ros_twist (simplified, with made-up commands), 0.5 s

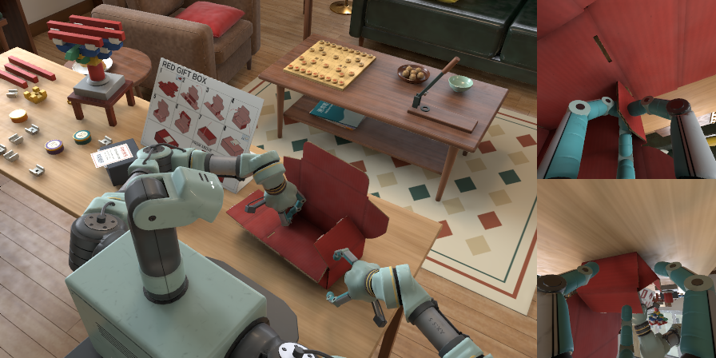R 448 -101 820, 31 62 -72, -60 72 35, 88, tips 0 -52 146, 45 26 147, -45 27 147. L 576 154 776, 35 -8 -93, 1 100 -8, 0, tips 0 10 131, 6 -5 132, -4 -5 132. Base. Camera -249 -412 1806, 59 46 -67, 62 -79 0

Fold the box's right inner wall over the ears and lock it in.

right_twist: {linear: {x: -0.016, y: 0.047, z: 0.008}, angular: {x: 0.19, y: -0.12, z: -0.09}}
right_gripper: {position: 0.093}
right_thumb: {thumb_x: 0.000, thumb_y: -0.005, thumb_z: -0.002}
right_index: {index_x: 0.005, index_y: 0.003, index_z: 0.000}
right_middle: {middle_x: -0.004, middle_y: 0.002, middle_z: 0.000}
left_twist: {linear: {x: 0.000, y: 0.000, z: 0.000}, angular: {x: 0.00, y: 0.00, z: 0.00}}
left_gripper: {position: 0.011}
left_thumb: {thumb_x: 0.000, thumb_y: 0.000, thumb_z: 0.000}
left_index: {index_x: 0.000, index_y: 0.000, index_z: 0.000}
left_middle: {middle_x: 0.000, middle_y: 0.000, middle_z: 0.000}
cmd_vel: {linear: {x: 0.000, y: 0.000}, angular: {z: 0.000}}
